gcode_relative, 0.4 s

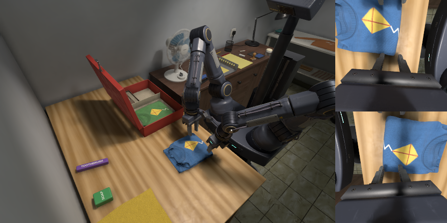R 357 -107 71, -1 19 -98, 100 9 1, 40. L 357 34 73, -2 -21 -98, -100 7 0, 39. Base. Camera 887 339 802, -46 -59 -66, -80 60 2

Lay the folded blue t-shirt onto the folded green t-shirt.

T1 G91 G1 X-6.3 Y-3.1 Z-6.3 A0.9 B0.3 C-7.6 S40.0
T2 G91 G1 X0.5 Y-14.7 Z-8.2
